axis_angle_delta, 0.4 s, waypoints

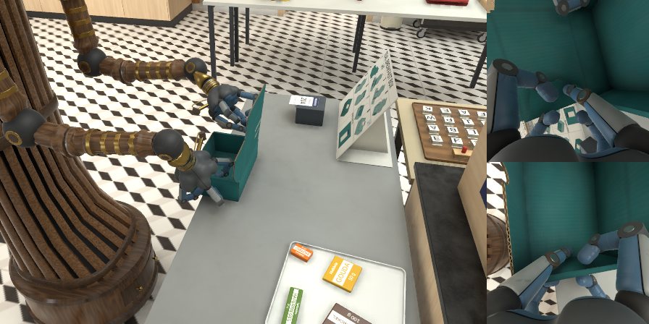R 661 -90 21, 26 45 -86, 68 -71 -17, 14, tips 0 0 179, 34 0 132, 0 34 132, -34 0 132. L 732 87 142, 76 -45 -47, -64 -40 -65, 14, tips 0 0 178, 34 0 132, 0 -34 132, -34 0 132. Base. Camera 967 -992 841, -18 78 -60, 97 23 0

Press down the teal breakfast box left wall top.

right position: -0.2 0.2 -1.0; rotation: 0.37 0.75 0.55 0.8; gripper: 2.9; thumb: 0.0 -1.4 0.7; index: 0.0 -0.1 0.0; middle: 0.0 0.0 0.0; ring: 0.0 0.0 0.0
left position: 3.2 -1.4 0.0; rotation: -0.16 -0.39 0.91 9.8; gripper: 1.5; thumb: 0.0 0.1 0.1; index: 0.0 0.0 0.0; middle: 0.0 0.0 0.0; ring: 0.0 -0.1 0.0
base: 0.0 0.0 0.0
